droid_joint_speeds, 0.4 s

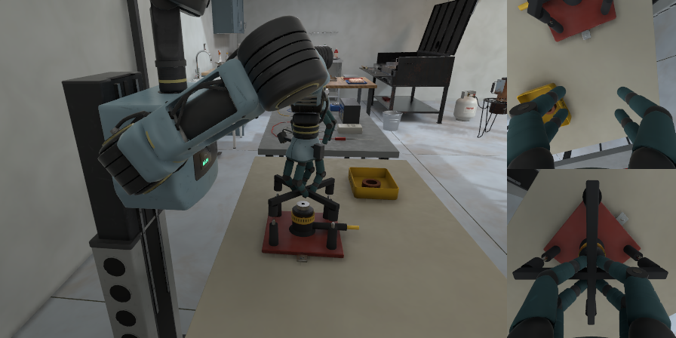R joints 124 12 -109 109 119 -70 42, 346 24 129, 0 0 -100, 71 70 0, 6, tips 18 -11 130, 19 12 130, -19 11 131, -19 -11 130. L joints 108 69 -86 123 -72 104 -142, 373 249 195, -1 0 -100, -94 34 0, 70, tips 18 43 131, 19 -43 131, -19 -43 131, -19 43 131. Torso joints 686. Base. Camera 328 -699 474, -13 92 -38, 99 13 -2

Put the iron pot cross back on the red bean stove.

[-0.06, -0.02, -0.06, 0.02, -0.08, 0.07, 0.01, 1.00, 0.000, 0.000, 0.000, 0.000, 0.000, 0.000, 0.000, 0.000, 0.000, 0.000, 0.000, 0.000, 0.00, 0.00, 0.00, 0.00, 0.00, 0.00, 0.00, 0.37, 0.000, 0.000, 0.000, 0.000, 0.000, 0.000, 0.000, 0.000, 0.000, 0.000, 0.000, 0.000, 0.000, 0.000, 0.000, 0.000]
